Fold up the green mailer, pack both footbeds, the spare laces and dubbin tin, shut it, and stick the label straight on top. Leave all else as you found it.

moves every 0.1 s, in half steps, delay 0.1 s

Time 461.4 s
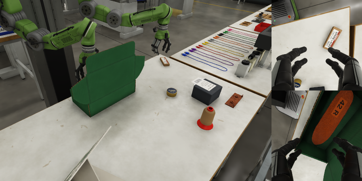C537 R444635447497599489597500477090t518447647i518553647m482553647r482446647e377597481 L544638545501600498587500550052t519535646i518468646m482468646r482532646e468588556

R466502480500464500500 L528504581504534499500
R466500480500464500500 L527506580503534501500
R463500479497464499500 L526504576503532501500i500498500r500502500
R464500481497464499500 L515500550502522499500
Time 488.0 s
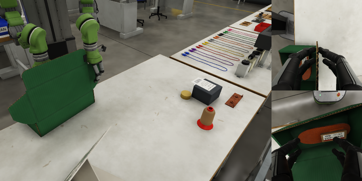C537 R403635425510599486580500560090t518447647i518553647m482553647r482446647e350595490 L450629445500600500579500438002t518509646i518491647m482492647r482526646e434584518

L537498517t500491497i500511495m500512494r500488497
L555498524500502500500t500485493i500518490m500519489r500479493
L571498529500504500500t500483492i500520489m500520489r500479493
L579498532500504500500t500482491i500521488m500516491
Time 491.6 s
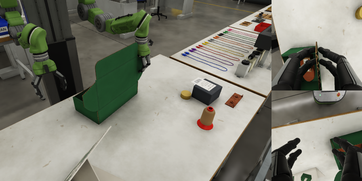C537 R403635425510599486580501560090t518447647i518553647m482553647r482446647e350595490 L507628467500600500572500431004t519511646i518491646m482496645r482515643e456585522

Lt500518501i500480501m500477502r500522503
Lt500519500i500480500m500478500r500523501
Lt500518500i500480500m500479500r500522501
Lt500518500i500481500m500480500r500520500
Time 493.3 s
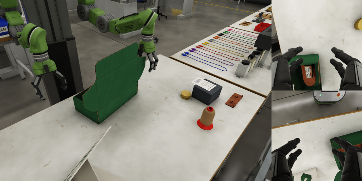C537 R404635425510599486580501560090t518447647i518553647m482553647r482446647e350595490 L516629479500600500572500431079t519548647i518453647m482453647r482548647e458587526

L549518532500514500500
L558528521502524499500
L563534512501530497500
L553528507499524498500
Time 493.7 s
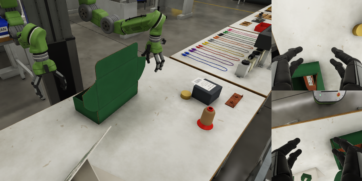C537 R403635425510599486580501560090t518447647i518553647m482553647r482446647e350595490 L527634485499600500564501423079t519548647i518453647m482453647r482548647e464589527

L527514504499512498500
hold
hold
hold
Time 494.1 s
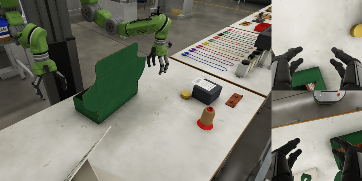C537 R404635425510599486580501560090t518447647i518553647m482553647r482446647e350595491 L532637486499600500557501418079t519548647i518453647m482453647r482548647e469590526

hold
hold
L499500498
hold
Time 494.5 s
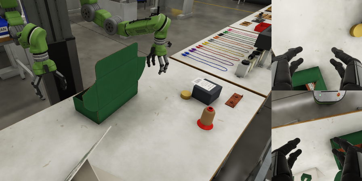C537 R404635425510599486580501560090t518447647i518553647m482553647r482446647e350595490 L532637486500600500557500418079t519548647i518453647m482453647r482548647e468590526

hold
L496498501
hold
B501501500
B505506497
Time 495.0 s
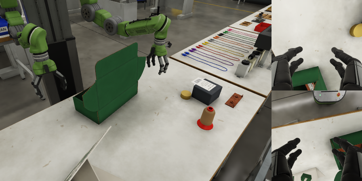C537 R404635425510599486580501560090t518447647i518553647m482553647r482446647e350595491 L532637486500600500557500418079t519548647i518453647m482453647r482548647e468590526

B512516492
B521528487
B529538482
R513500502 B535546479
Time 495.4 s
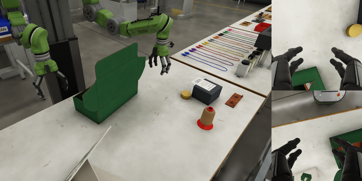C537 R407635424510599486581500558090t518447647i518553647m482553647r482446647e356595491 L536636482501600500556500417079t519548647i518453647m482453647r482548647e475590524

B538550477
B539551476
B537548477
B532542480
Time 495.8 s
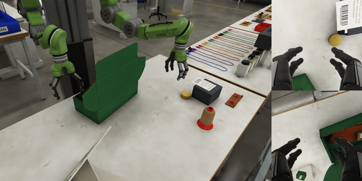C537 R427635421508599485585501553090t518447647i518553647m482553647r482446647e378595491 L560638472500600500550500414079t519548647i518453647m482453647r482548647e499590517

B525533484
B517523489
B509511494
hold
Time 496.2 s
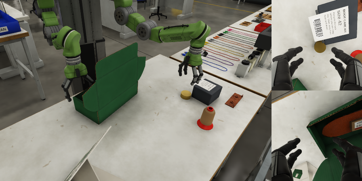C537 R439635419507599485587501549090t518447647i518553647m482553647r482446647e394595491 L574638462500600500546500411079t519548647i518453647m482453647r482548647e515590511

hold
hold
hold
hold
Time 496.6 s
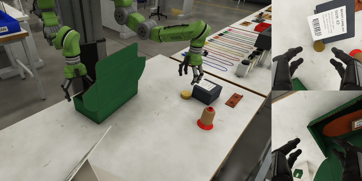C537 R438635419508599485588500548090t518447647i518553647m482553647r482446647e394595491 L573636462500600500546500411079t519548647i518453647m482453647r482548647e516590510

hold
hold
hold
hold
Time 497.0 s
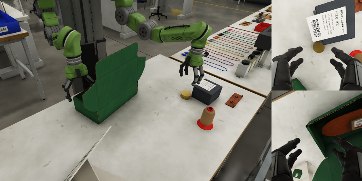C537 R439635418507599485588501548090t518447647i518553647m482553647r482446647e395595491 L575637462500600500546500411079t519548647i518453647m482453647r482548647e517590510

hold
L494528487
L490560476
L491576480
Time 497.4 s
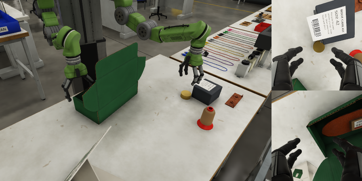C537 R439635419508599485588501548090t518447647i518553647m482553647r482446647e394595491 L574639461500600500546500411079t519548647i518453647m482453647r482548647e517591510

L495574491
L497566499
L496558501
L497548503
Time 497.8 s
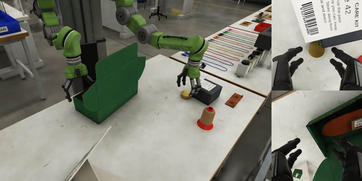C537 R439635418508599485588501548090t518447647i518553647m482553647r482446647e394595491 L573654458499600501546501411079t519548647i518453647m482453647r482548647e516596509

L497544503
L498528501
L498510501
hold
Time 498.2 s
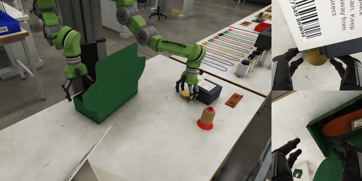C537 R439635419508599485588501548090t518447647i518553647m482553647r482446647e394595491 L573663458499600500546501411079t519548647i518453647m482453647r482548647e516598509

hold
hold
hold
L499498503
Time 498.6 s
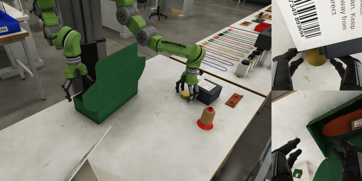C537 R439635419508599485588501548090t518447647i518553647m482553647r482446647e394595491 L573663458500600500546500411079t519548647i518453647m482453647r482548647e515599509

hold
L499498503
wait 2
Lt500496500i500505500m500505500r500495500
Lt500490500i500511500m500511500r500489500
Lt500490500i500512500m500512500r500489500
Lt500491500i500512500m500512500r500488500
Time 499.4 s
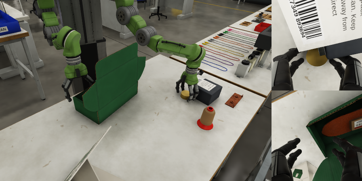C537 R439635419508599485588501548090t518447647i518553647m482553647r482446647e394595491 L573663458500600500546500411071t519544647i518457647m482457647r482544647e515599510

Lt500489500i500512500m500512500r500488500
Lt500488500i500510500m500511500r500488500
Lt500494500i500505500m500505500r500494500
Lt500496499i500506499m500505499r500495499
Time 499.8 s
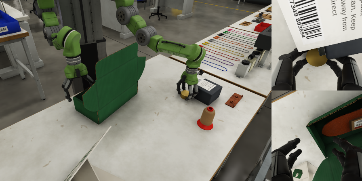C537 R439635419508599485588501548090t518447647i518553647m482553647r482446647e394595491 L573663458500600500546500411046t519531647i518469647m482470647r482531647e515599510

Lt500489496i500518495m500516495r500484495
Lt500481494i500528491m500527491r500474491
L494488502t500479493i500531488m500529489r500471489
L485468501i500531489r500472490
L481448500
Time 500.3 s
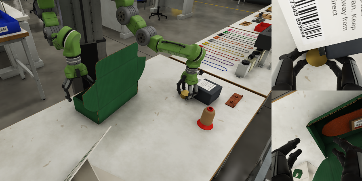C537 R439635419508599485588501548090t518447647i518553647m482553647r482446647e394595491 L573662458500600500546500411043t519530647i518470647m482473646r482528646e515599510

L485434501m500527490
L492424501
L494420500
L496420499
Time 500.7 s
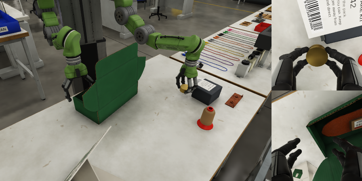C537 R439635419508599485588501548090t518447647i518553647m482553647r482446647e394595491 L570650458500600500546500411043t520530646i518471646m482473646r482528646e513596510

L496422499
L496436499
L496464501
hold
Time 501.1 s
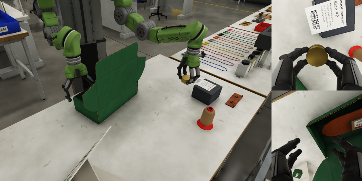C537 R439635419508599485588501548090t518447647i518553647m482553647r482446647e395595491 L569636458500600500546500411043t520530646i518471646m482473646r482528646e514590509

hold
hold
B499498502
B494492509
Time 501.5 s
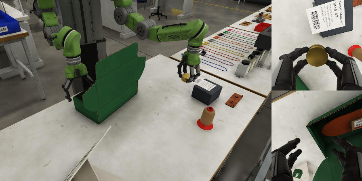C537 R439635419508599485588501548090t518447647i518553647m482553647r482446647e394595491 L569634458500600500546500411043t520530646i518471646m482473646r482528646e514589509

B487482518
L492494503 B480472528
B475463536
B469455543
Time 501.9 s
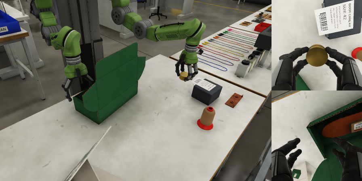C537 R438636420508599485585501552090t518447647i518553647m482553647r482446647e389595491 L566635465499600500550500413043t520530646i518471646m482473646r482528646e507589514

B465448549
B463444554
B463442556
B462442557
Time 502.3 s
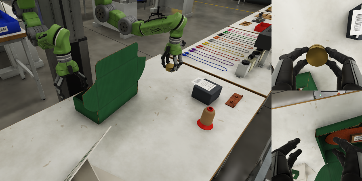C537 R427635424510599486578501563090t518447647i518553647m482553647r482446647e371595487 L549634487500600500561500421043t520530646i518471646m482473646r482528646e486589527

B463443555
B464447552
B468452547
B472458541
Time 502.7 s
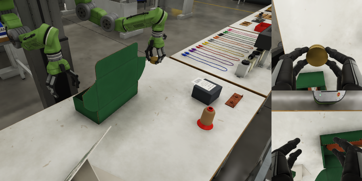C537 R417635427512599488567501575090t518447647i518553647m482553647r482446647e352595481 L527634508500600500573500431043t520530646i518471646m482473646r482528646e459589538

Lt498480493i501530489m501527490r501473490 B477466533
Li501530489m501527490r501473490 B483476524
Li501530489m501527491r501473491 B490486514
Lt499480494i501530489m501527491r501473491
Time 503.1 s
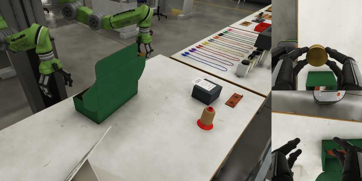C537 R410635428514599490559500581090t518447647i518553647m482553647r482446647e340595475 L511634519500600500579500439043t519530646i518471646m482473646r482528646e441589542

Li501530489m501527491r501473491
Li501530489m501527490r501473491
Li501530489m501527490r501473491
Li501530489m501527490r501473491
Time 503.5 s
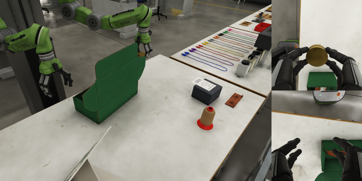C537 R411635428513599490558501581090t518447647i518553647m482553647r482446647e339595474 L511635520500600500580500440043t519530646i518471646m482473646r482528646e439589543

Li501530489m501527490r501473491
Li501530489m501527490r501473491
Li501530489m501527491r501473491
Li501530489m501527491r501473491
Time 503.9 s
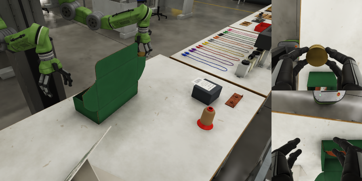C537 R410635428514599490558500581090t518447647i518553647m482553647r482446647e339595474 L511634520500600500580500440043t519530646i518471646m482473646r482528646e439589543

Li501530489m501527490r501473491
L497498499i501530489m501527490r501473491
L477498470i501530489m502527490r502473491
L452498432i501530489m502527491r502473491
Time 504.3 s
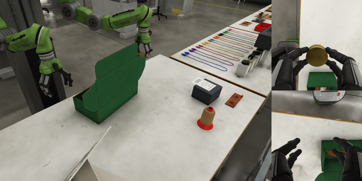C537 R410635428513599490558501581090t518447647i518553647m482553647r482446647e339595474 L511635520500600500580500440043t519530646i518471646m482473646r482528646e439589543

L437498407i502530489m502527491r502473491
L435496402i502530489m502527490r502473491
L435498402i502530489m502527490r502473491
L436500404i502530489m502527490r502473491
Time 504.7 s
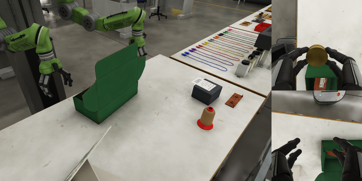C537 R410635428513599490558501581090t518447647i518553647m482553647r482446647e339595474 L501634504500600500580500439043t519530646i518471646m482473646r482528646e433590537

L438500405498498501500i502530489m502527491r502473491
L438500405i502530489m502527491r502473491
L436498406i502530489m502527490r502473491
L436498404i502530489m502527490r502473491
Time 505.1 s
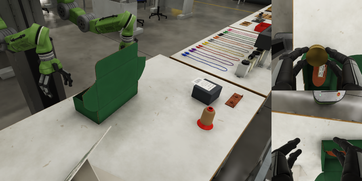C537 R410635428513599490558501581090t518447647i518553647m482553647r482446647e339595474 L488635484500600500580500440043t519530646i518471646m482473646r482528646e428589530

L436498406i502530489m502527490r502473491
L438498405i502530489m502527491r502473491
L437498403i502530489m502527491r502473491
L438498405i502530489m502527491r502473491
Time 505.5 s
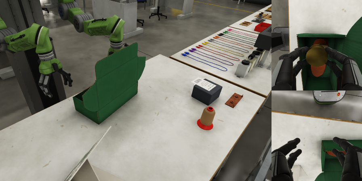C537 R410635428513599490558501581090t518447647i518553647m482553647r482446647e339595474 L475635463500600500580500440043t519530646i518471646m482473646r482528646e425586520

L436498406i502530489m502527490r502473491
L437498407498498501500i502530489m502527490r502473491
L446508415i502530489m502527491r502473491
L460522425i502530489m502527491r502473491
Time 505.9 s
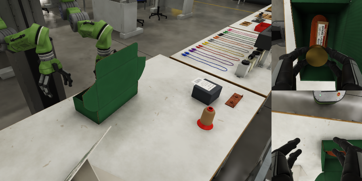C537 R410635428513599490558501581090t518447647i518553647m482553647r482446647e339595474 L463635444500600501580501441043t519530646i518471646m482473646r482528646e423581508

L478542446i502530489m502527491r502473491
L495560468i502530489m502527490r502473491
L502570489i502530489m502527490r502473491
L504568499i502530489m502527491r502473491
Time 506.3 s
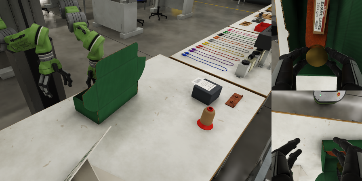C537 R410635428513599490558500581090t518447647i518553647m482553647r482446647e339595474 L458643431499600501581501441043t519530646i518471646m482473646r482528646e423579499

L503558503i502530489m502527491r502473491
L502546506i502530488m502527490r502473491
L501528504i502531488m502527490r502473491
L499512504499500498500i502530489m502527490r502473491
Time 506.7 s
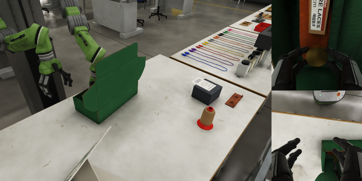C537 R410635428513599490558500581090t518447647i518553647m482553647r482446647e339595474 L458655430499600500581501441043t519530646i518471646m482473646r482528646e423582498

Li502530489m502527490r502473491
L499498504i502530489m502527490r502473491
Li502530489m502527490r502473491
Li502530489m502527490r502473491
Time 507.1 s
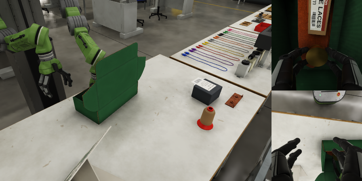C537 R410635428513599490558500581090t518447647i518553647m482553647r482446647e339595474 L458657430500600500581500441043t519530646i518471646m482473646r482528646e423583498

Li502530489m502527490r502473491
L501498504i502530489m502527490r502473491
Li502530489m502527490r502473491
L499498504i502530489m502527490r502473491
Li502530489m502527490r502473491
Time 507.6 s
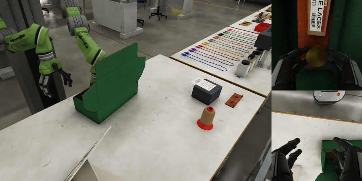C537 R410635428513599490558500581090t518447647i518553647m482553647r482446647e339595474 L458657431500600500581500441043t519530646i518471646m482473646r482528646e423583499

Li502530489m502527490r502473491
Lt499488497i501519495m501517495r501483496
Lt500498500i500503500m500503500r500497500
Lt500501500i500499500m500499500r500501500
Lt500501500i500499500m500499500r500501500
Lt500502500i500499500m500498500r500501500
Lt500502500i500498500m500498500r500502500
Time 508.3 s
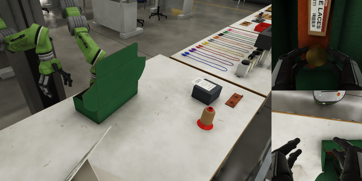C537 R410635428513599490558500581090t518447647i518553647m482553647r482446647e339595474 L458657431500600500581500441048t519532647i518468647m482471647r482530647e423583499

Lt500507500i500493500m500491500r500508500
Li500493500m500491500r500509500
Lt499504500r500507500
Lr500503500
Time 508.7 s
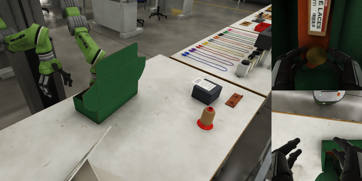C537 R410635428513599490558500581090t518447647i518553647m482553647r482446647e339595474 L458657431500600500581500441059t519538647i518463647m482464647r482536647e423583499

L499488503
L499460503
L499434504
L497424510e498490507
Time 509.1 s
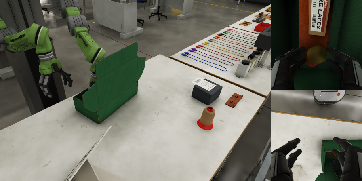C537 R410635428513599490558500581090t518447647i518553647m482553647r482446647e339595474 L458654431500600500581500441062t518539647i518461647m482461647r482539647e423583499

L495426516
L491428524
L492440526
L496466518
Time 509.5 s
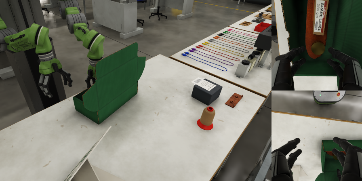C537 R410635428513599490558500581090t518447647i518553647m482553647r482446647e339595474 L457639433501600499581499441062t518539647i518461647m482461647r482539647e421581502

hold
hold
hold
hold
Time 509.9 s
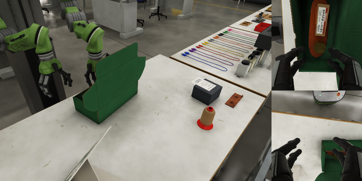C537 R410635428513599490558500581090t518447647i518553647m482553647r482446647e339595474 L457635435500600500581500441062t518539647i518461647m482461647r482539647e421580503

hold
L497498503
hold
hold
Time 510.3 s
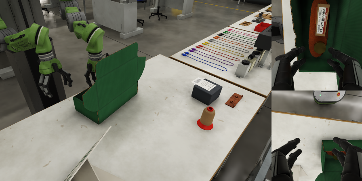C537 R410635428513599490558500581090t518447647i518553647m482553647r482446647e339595474 L457635435500600500581500441062t518539647i518461647m482461647r482539647e421580503

hold
R505492509502486499500t500504500i500496500m500496500r500503500 L527494535493500504500t500495500i500505500m500504500r500495500
R510486518504470499500t500510500i500490500m500490500r500509500 L555488568488500508500t500490500i500510500m500510500r500490500
R514482523505462496500t500511500i500488500m500488500r500511500 L572484587485500511500t500497499i500505499m500505499r500495499
R515484526505462496500t500509500i500488500m500488500r500511500 L575484589487500511500t500490498i500514497m500515497r500486497
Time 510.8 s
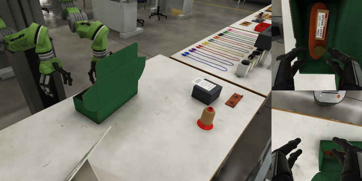C537 R411634429515599493550499587082t518451647i518549647m482549647r482449647e339594474 L462634441498600496581500441054t518534647i518465647m482464647r482535647e423582509

R514484523506464498500t500505500i500488500m500488500r500511500e510498492 L575486589487500511500t500496500i500503500m500503500r500497500
R513484521506464498500t500504500i500488500m500488500r500512500e514498491 L571486586487500511500t500496500i500505500m500505500r500495500
R515484518505462496500t500505500i500489500m500490500r500512500 L570486582487500511500t500490498i500515497m500514497r500485497
R513484519505462496500t500510500i500495500m500495500r500505500 L570484582487500511500t500501501i500499501m500499501r500501501
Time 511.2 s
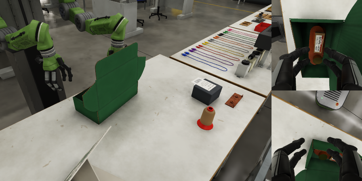C537 R414631434517598501526495596059t518460647i518535647m482535647r482463647e341593473 L477631458490598486581500441039t518527646i518473646m482473646r482527646e429584521

R511484520504464494500t500510500i500496500m500496500r500505500e512498492 L569486584487500511500t500502501i500496501r500504501
R513482521504464492500t500504499i500493498m500492498r500507498e510500492 L571484586487500511500
R513484521504464492500t500501500i500499500m500498500r500503500e510500492 L569486586487500511500
R513484521504464492500t500503499i500496499m500496499r500504499e512498492 L571484584487500511500m500499500
